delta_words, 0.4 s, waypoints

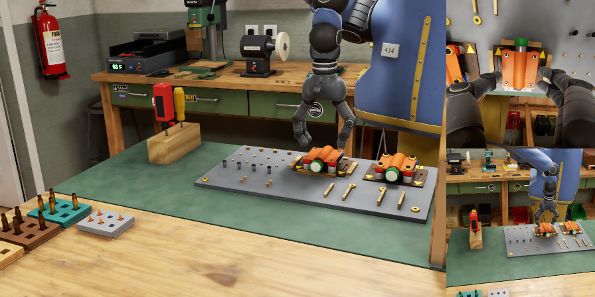R 238 425 1214, -1 100 0, -89 -1 46, 73, tips 0 -49 177, 15 47 178, -15 47 178. Camera 515, -2 34 94, 100 6 0

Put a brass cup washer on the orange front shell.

R up 4 tipaway 0 open 1t500500500i500500500m500500500
